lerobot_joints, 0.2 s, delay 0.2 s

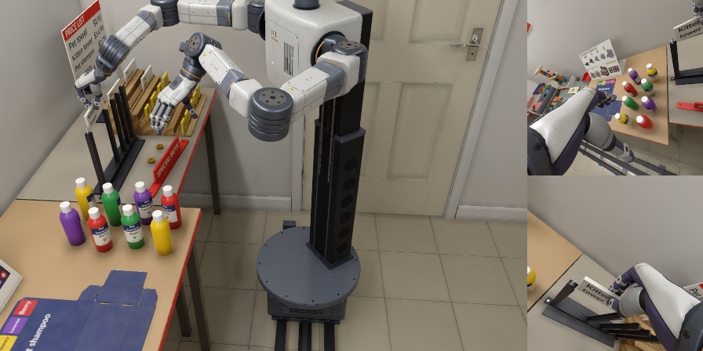R joints 92 47 -95 90 51 -83 82, 658 -324 1087, 0 -8 -100, 80 -59 5, 2, tips 15 37 124, 24 54 127, 6 54 125, -10 40 61, -21 38 55. L joints 90 24 -81 116 56 -98 87, 502 12 1148, 0 0 -100, -100 0 0, 96, tips 15 12 123, 21 -106 124, 4 -106 125, -13 -107 122, -28 -104 102. Torso joints 792. Base. Camera 884 1160 1855, -40 -69 -61, -86 52 -2
{"right_j1.pos": 91.7, "right_j2.pos": 47.0, "right_j3.pos": -94.9, "right_j4.pos": 89.6, "right_j5.pos": 51.3, "right_j6.pos": -82.9, "right_j7.pos": 81.8, "right_grip.pos": 3, "right_thumb_x.pos": 15.1, "right_thumb_y.pos": 36.7, "right_thumb_z.pos": 124.4, "right_index_x.pos": 24.1, "right_index_y.pos": 54.1, "right_index_z.pos": 126.5, "right_middle_x.pos": 5.8, "right_middle_y.pos": 54.3, "right_middle_z.pos": 125.2, "right_ring_x.pos": -9.8, "right_ring_y.pos": 40.3, "right_ring_z.pos": 61.4, "right_little_x.pos": -20.7, "right_little_y.pos": 38.4, "right_little_z.pos": 54.9, "left_j1.pos": 89.8, "left_j2.pos": 23.8, "left_j3.pos": -80.7, "left_j4.pos": 115.6, "left_j5.pos": 56.5, "left_j6.pos": -97.9, "left_j7.pos": 86.6, "left_grip.pos": 100, "left_thumb_x.pos": 15.1, "left_thumb_y.pos": 12.0, "left_thumb_z.pos": 123.1, "left_index_x.pos": 21.1, "left_index_y.pos": -105.7, "left_index_z.pos": 124.2, "left_middle_x.pos": 4.0, "left_middle_y.pos": -106.2, "left_middle_z.pos": 125.3, "left_ring_x.pos": -12.5, "left_ring_y.pos": -106.9, "left_ring_z.pos": 121.6, "left_little_x.pos": -28.1, "left_little_y.pos": -104.4, "left_little_z.pos": 102.2, "t1.pos": 792.2, "forward.pos": 0.0, "left.pos": 0.0, "turn_left.pos": 0.0}

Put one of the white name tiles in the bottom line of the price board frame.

{"right_j1.pos": 90.5, "right_j2.pos": 46.2, "right_j3.pos": -94.9, "right_j4.pos": 89.0, "right_j5.pos": 50.4, "right_j6.pos": -82.3, "right_j7.pos": 83.2, "right_grip.pos": 0, "right_thumb_x.pos": 17.8, "right_thumb_y.pos": 60.4, "right_thumb_z.pos": 114.5, "right_index_x.pos": 21.3, "right_index_y.pos": 42.6, "right_index_z.pos": 122.2, "right_middle_x.pos": 5.3, "right_middle_y.pos": 44.6, "right_middle_z.pos": 120.2, "right_ring_x.pos": -9.9, "right_ring_y.pos": 40.5, "right_ring_z.pos": 61.4, "right_little_x.pos": -20.3, "right_little_y.pos": 38.5, "right_little_z.pos": 55.0, "left_j1.pos": 89.8, "left_j2.pos": 23.8, "left_j3.pos": -80.7, "left_j4.pos": 115.6, "left_j5.pos": 56.5, "left_j6.pos": -98.0, "left_j7.pos": 86.6, "left_grip.pos": 100, "left_thumb_x.pos": 15.1, "left_thumb_y.pos": 12.0, "left_thumb_z.pos": 123.1, "left_index_x.pos": 21.1, "left_index_y.pos": -105.7, "left_index_z.pos": 124.2, "left_middle_x.pos": 4.0, "left_middle_y.pos": -106.2, "left_middle_z.pos": 125.3, "left_ring_x.pos": -12.5, "left_ring_y.pos": -106.9, "left_ring_z.pos": 121.6, "left_little_x.pos": -28.1, "left_little_y.pos": -104.4, "left_little_z.pos": 102.2, "t1.pos": 792.2, "forward.pos": 0.1, "left.pos": 0.0, "turn_left.pos": 0.0}
